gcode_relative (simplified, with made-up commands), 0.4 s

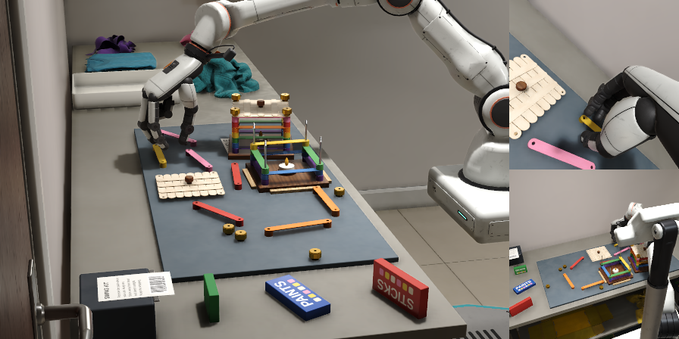R 799 -157 76, -4 1 -100, 98 19 -4, 27, tips 21 42 177, 34 91 179, 9 91 178, -14 57 94, -30 55 84. Base. Camera 981 1706 711, -18 -92 -36, -98 20 0

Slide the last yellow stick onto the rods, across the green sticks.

G91 G1 X21.4 Y-7.1 Z-19.2 A0.4 B0.0 C-6.5 S27.3
